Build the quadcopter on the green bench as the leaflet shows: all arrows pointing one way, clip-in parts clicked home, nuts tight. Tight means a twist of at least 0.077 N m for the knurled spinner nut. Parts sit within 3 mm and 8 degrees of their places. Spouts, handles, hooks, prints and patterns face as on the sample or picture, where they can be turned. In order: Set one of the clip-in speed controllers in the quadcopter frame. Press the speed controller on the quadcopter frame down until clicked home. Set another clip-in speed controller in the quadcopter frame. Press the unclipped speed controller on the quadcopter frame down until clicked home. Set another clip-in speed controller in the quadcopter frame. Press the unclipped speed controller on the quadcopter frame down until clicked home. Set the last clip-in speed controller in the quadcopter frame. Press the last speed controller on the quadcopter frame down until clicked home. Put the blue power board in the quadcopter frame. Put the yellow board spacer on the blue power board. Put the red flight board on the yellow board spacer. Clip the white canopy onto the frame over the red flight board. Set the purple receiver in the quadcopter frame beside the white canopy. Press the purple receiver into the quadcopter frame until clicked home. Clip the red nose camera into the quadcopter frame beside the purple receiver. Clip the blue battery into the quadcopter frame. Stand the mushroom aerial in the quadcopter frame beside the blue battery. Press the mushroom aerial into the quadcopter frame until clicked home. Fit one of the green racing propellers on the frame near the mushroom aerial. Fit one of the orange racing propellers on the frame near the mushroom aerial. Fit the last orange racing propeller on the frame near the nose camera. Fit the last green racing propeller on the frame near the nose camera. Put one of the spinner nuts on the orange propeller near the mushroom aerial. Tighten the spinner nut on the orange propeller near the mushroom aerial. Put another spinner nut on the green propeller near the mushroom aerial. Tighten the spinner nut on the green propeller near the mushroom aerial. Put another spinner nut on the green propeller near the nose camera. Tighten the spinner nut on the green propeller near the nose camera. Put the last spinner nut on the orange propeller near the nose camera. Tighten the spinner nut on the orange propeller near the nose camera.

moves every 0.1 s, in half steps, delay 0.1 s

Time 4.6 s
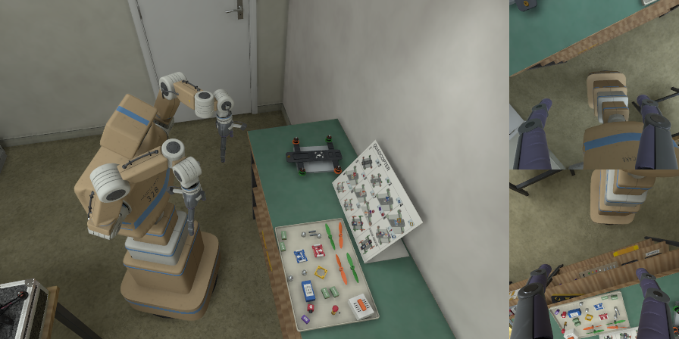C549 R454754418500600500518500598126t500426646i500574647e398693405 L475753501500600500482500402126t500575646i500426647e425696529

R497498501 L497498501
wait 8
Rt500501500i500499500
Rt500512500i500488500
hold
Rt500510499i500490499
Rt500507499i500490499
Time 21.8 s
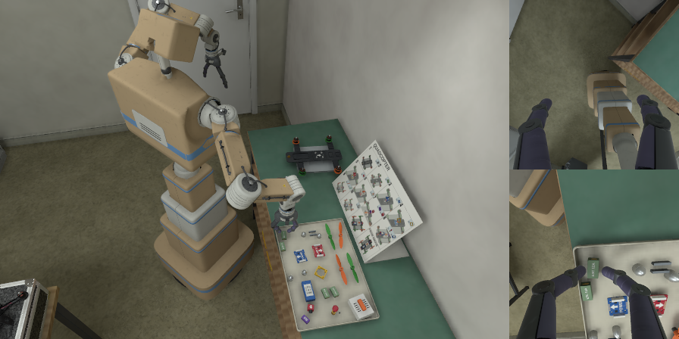C549 R534812436499600500600501505023t500480646i500519647e495715413 L453753620500600500577500436126t500575646i500426647e401664625

R498514492
R496516495499500497500
R498514499
R497508498t500504500i500494499
R498502499500502500500
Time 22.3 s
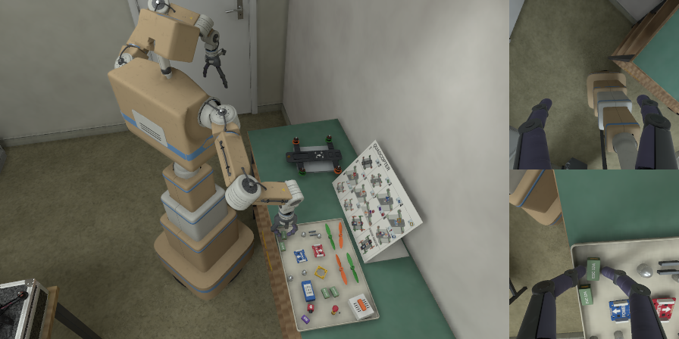C549 R534816434500600500600500505023t500480646i500519647e494716413 L453753620500600500577500436126t500575646i500426647e401664625

Rt500504501i500494500
Rt500501500i500497499
Rt500505498i500491497
Rt500509496i500485494
R497498501t500510495i500484493
R497494501t500511496i500483493
R497482501
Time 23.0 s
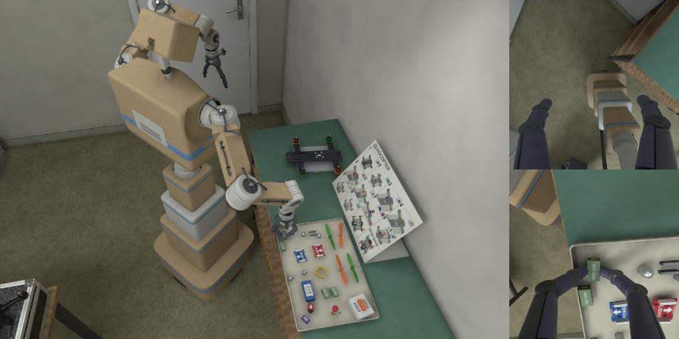C549 R534817434500600500600500504015t500483645i500515646e495717413 L453753620500600500577500436126t500575646i500426647e401664625

R498470503500498500500
R500464512500494500500
R502464524500486500500
R505472542500476500500e523494504
R508484558500466500500e540502512
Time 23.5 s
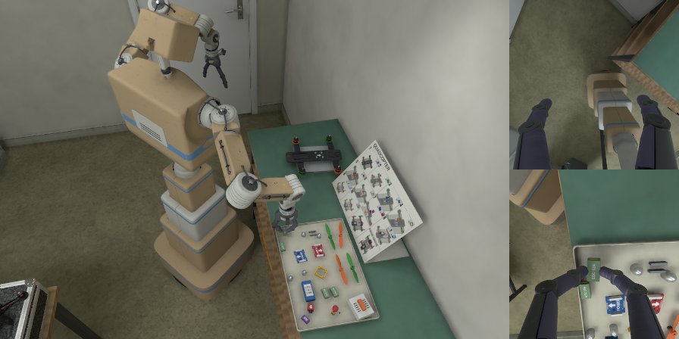C549 R535810437500600500600500509015t500483646i500515646e495713413 L453753620500600500577500436126t500575646i500426647e401664625

R513490573500454500500e564492521
R515492585500444500500e582480530
R513492591502436501500
R513490591502432501500
R513488591500430500500e592476557
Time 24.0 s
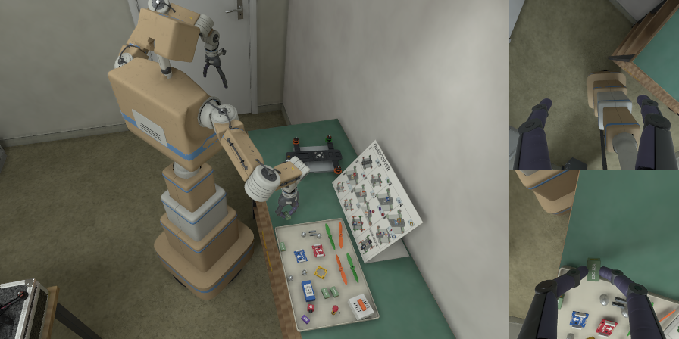C549 R538808456500600500587500550015t500483646i500515646e512711419 L453753620500600500577500436126t500575646i500426647e401664625

R513490591500430500500e594474569
R513492591502432501500e584482575
R513492591502432501500
R515490592500430500500
R514488590500432500500
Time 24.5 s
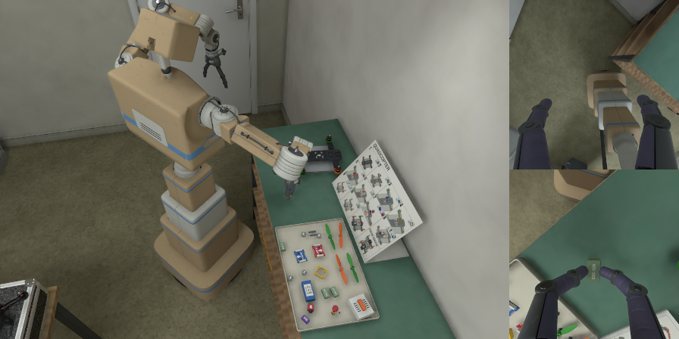C549 R543806481500600500540500592015t500483646i500515646e534706437 L453753620500600500577500436126t500575646i500426647e401664625

R513488591503430499500
R513490591503430499500
R514490590501432498500
R514488590500432500500
R514488590500432500500
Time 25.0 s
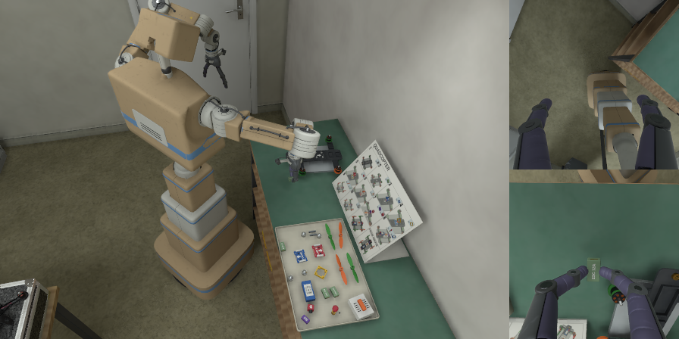C549 R547805505500600500478500598015t500483646i500515646e547705460 L453753620500600500577500436126t500575646i500426647e401664625

R513490591500430500500e518488599
R513492591501430498500
R514492590501432498500
R514492590501432498500
R514494590500430500500
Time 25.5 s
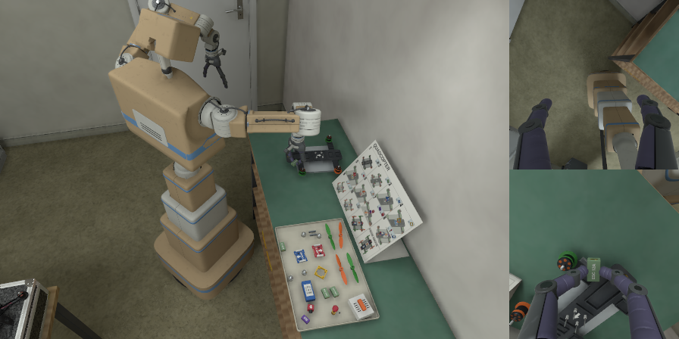C549 R551803529500600500425500566015t500483646i500515646e550703484 L453753620500600500577500436126t500575646i500426647e400664625

R512496586500432500500
R510498578501438498500
R509498568501446498500
R508498561503454499500
R508502546501466498500
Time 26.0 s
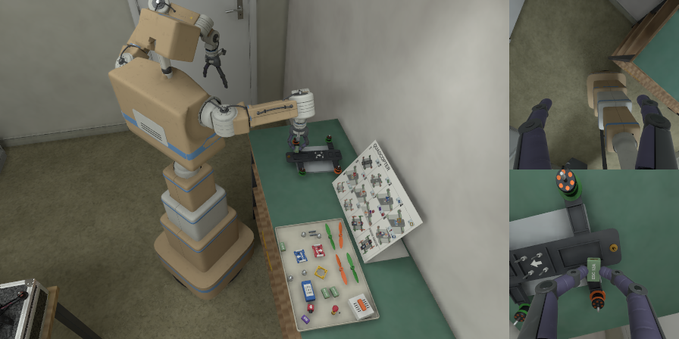C549 R555803550500600500401500514015t500483646i500515646e547703506 L453753620500600500577500436126t500575646i500426647e400664625

R504508533501476498500
R501510522501486498500
R500510512
R498506503500498500500
hold
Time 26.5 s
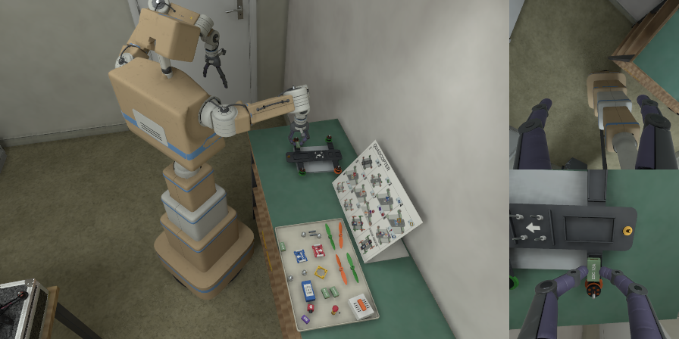C549 R557806559500600500400500494015t500483646i500515646e543705515 L453753620500600500577500436126t500575646i500426647e400664625

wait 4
R497496498
hold
hold
R497498498t500513495i500482493
R495500497500502500500i500481492
R495504497
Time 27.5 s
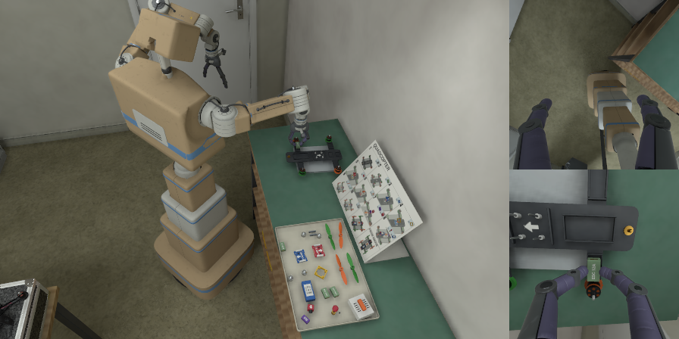C549 R557806559500600500400500494015t500483646i500515646e543705515 L453753620500600500577500436126t500575646i500426647e400664625

R495506497
R497506498
R497504498
R497502498
R497500498
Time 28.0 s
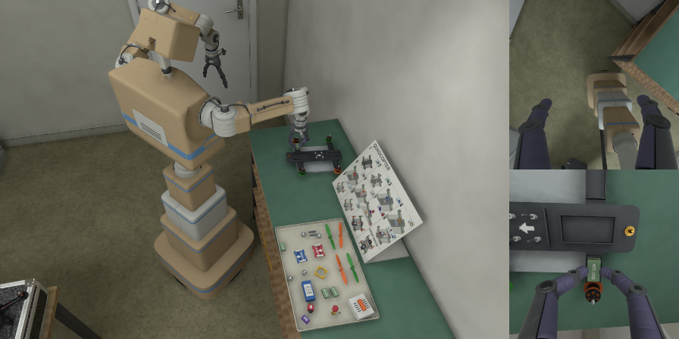C549 R557808559500600500400500494015t500483646i500515646e543707515 L453753620500600500577500436126t500575646i500426647e400664625

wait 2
Rt500510496i500485494
Rt500503499i500495499
Rt500499500i500501500
Rt500497500i500503500
R497494498t500496500i500504500
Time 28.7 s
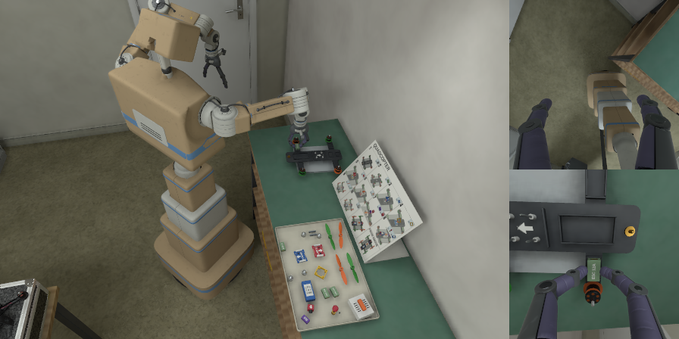C549 R557809559500600500400500494018t500482646i500516647e543707515 L453753620500600500577500436126t500575646i500426647e400664625

R497490498
R498488499t500499500i500504500
R498486499t500499500
R497486498t500505500i500494499
R496486500i500494500
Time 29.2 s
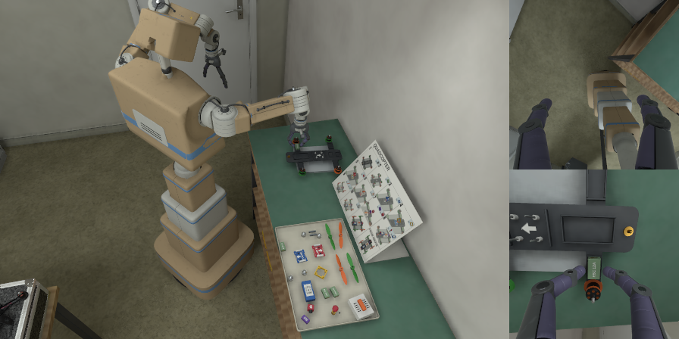C549 R557807559500600500400500494026t500479646i500521647e543706515 L453753620500600500577500436126t500575646i500426647e400664625

R498486499
R498488499t500505500i500495500
R497490498i500495500
Rt500505500i500494500
Rt500505500i500495500
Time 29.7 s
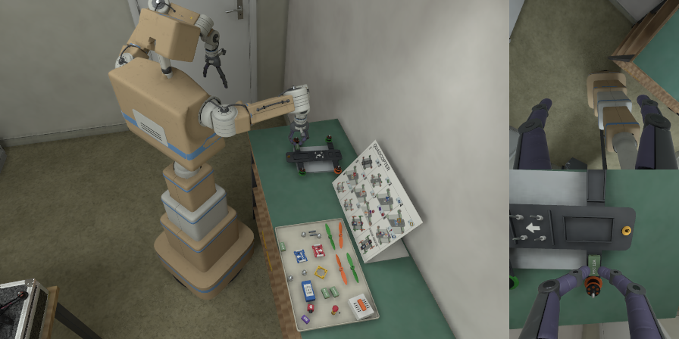C549 R557805559500600500400500494009t500487646i500512647e543704514 L453753620500600500577500436126t500575646i500426647e400664625

Rt500505500i500494500
R497500498t500505500i500494500
R497502498t500505500
R497502498t500505498i500492496
R497504498t500507497i500488495
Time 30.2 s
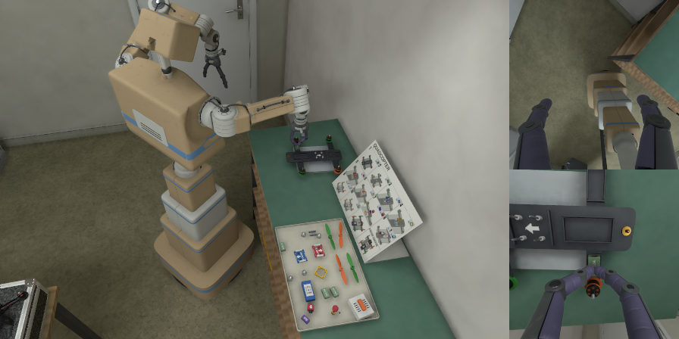C549 R557805559500600500400500494000t500493646i500507648e543705514 L453753620500600500577500436126t500575646i500426647e400664625

R497506498t500504498i500493497
R497508498
R498510499t500507497i500489495
R497514498t500515493i500478488
R497518498t500522488i500468480
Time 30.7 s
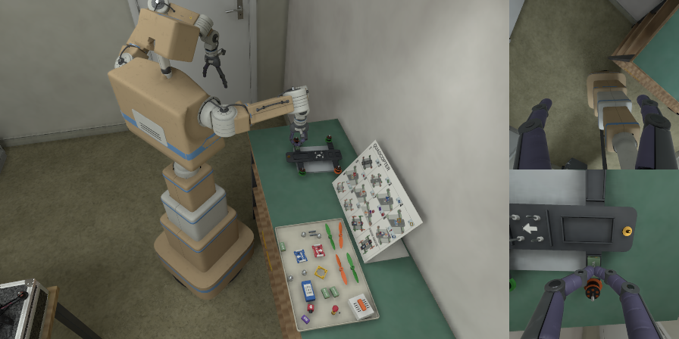C549 R557806559500600500400500495000t500494646i500505646e543706515 L452753620500600500577500436126t500575646i500426647e400664625

R497522498
R496528495i500469481
R496530495t500520489
R496534495
R498498499
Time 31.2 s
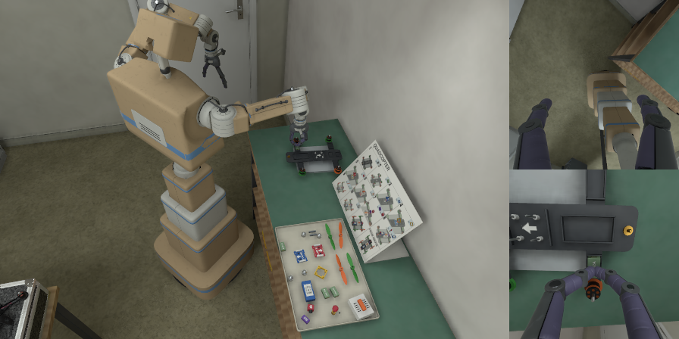C549 R557807559501600501400501495000t500495645i500505646e543706515 L452753620500600500577500436126t500575646i500426647e401664625

hold
hold
R496500495
R496500495501500498500
hold
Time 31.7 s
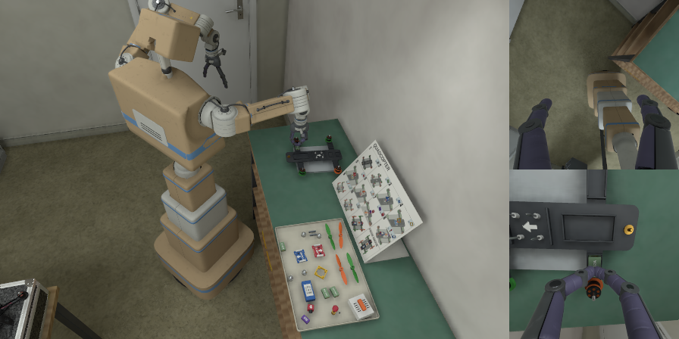C549 R557807559500600500400500494000t500494645i500504646e543706515 L453753620500600500577500436126t500575646i500426647e401664625

R496498495t500518490i500472483
R496494495t500507495i500486492
R496486495t500494500i500504499
R496472495t500486501i500515501
R495464488500504500500i500515501
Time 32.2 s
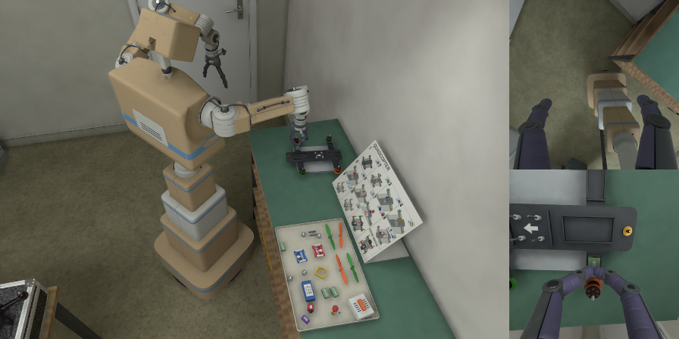C549 R557805559500600500400500494000t500490645i500506645e543705514 L453753620500600500577500436126t500575646i500426647e400664625

R492468474500512500500
R488476453500522500500
R483488430499534502500
R482494413499544502500
R479496402500556500500
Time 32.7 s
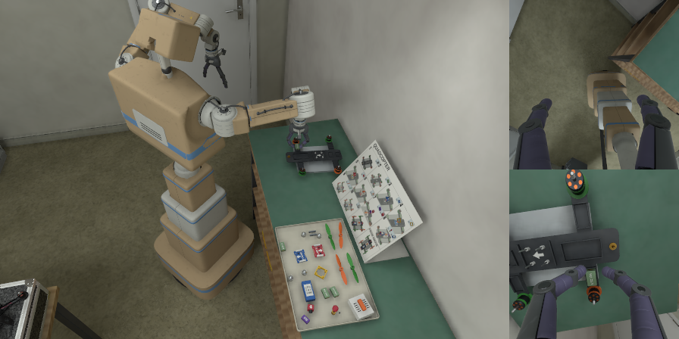C549 R554800547500600500401500514023t500480646i500520647e548701503 L453753620500600500577500436126t500575646i500426647e400664625

R479496395500564500500
R478496396499566502500e506500406
R476498395499566502500
R478500396500568500500
R477506393497570501500
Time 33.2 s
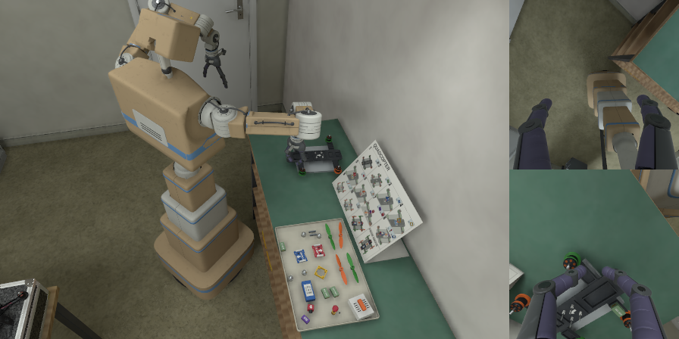C549 R549800520500600501425500566023t500480646i500520647e550702476 L453753620500600500577500436126t500575646i500426647e400664625

R478508396499568502500
R477508398500568500500
R477508393500570500500
R477510393499568502500
R479510395499568502500
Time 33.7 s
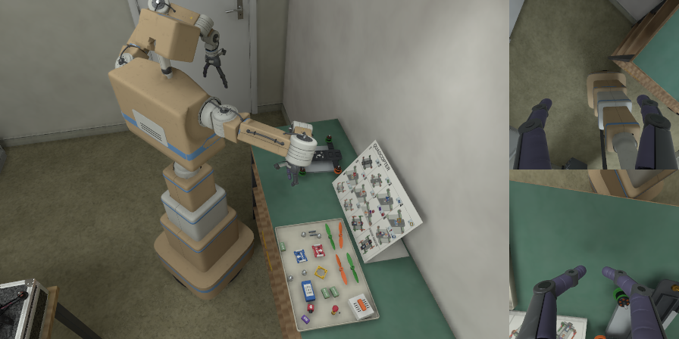C549 R544803493500600501478499598023t500480646i500520647e542705449 L453753620500600500577500436126t500575646i500426647e400664625

R478508396498570499500
R477506398498568499500e424508420
R478506396500568500500e414506421
R476508395500568500500e411504431
R477508393498568499500e411502443
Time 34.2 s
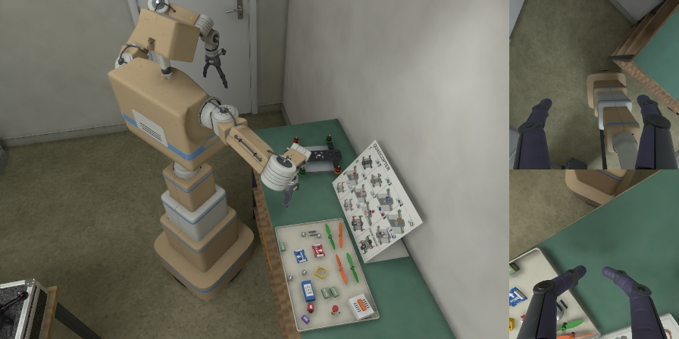C549 R539805465500600501540500592023t500480646i500520647e522707425 L453753620500600500577500436126t500575646i500426647e400664625

R478506396500568500500e415498455
R478506399500566500500e419500464
R480506400498566499500
R480504407498560499500
R482502417500552500500
